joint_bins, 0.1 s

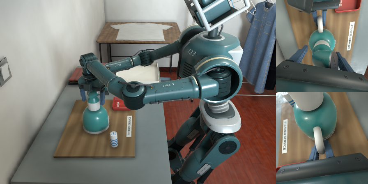R joints 59 20 -61 61 -90 71 -63, 566 -37 58, -2 62 -79, 100 3 0, 18. L joints 82 11 -74 63 -103 98 -57, 563 53 169, 0 -2 -100, -96 28 0, 90. Torso joints 398. Base. Camera 324 1004 794, 2 -86 -52, -100 -3 0

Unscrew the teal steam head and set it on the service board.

128 128 128 128 128 128 128 0 129 128 126 127 131 127 88 209 128 128 128 128
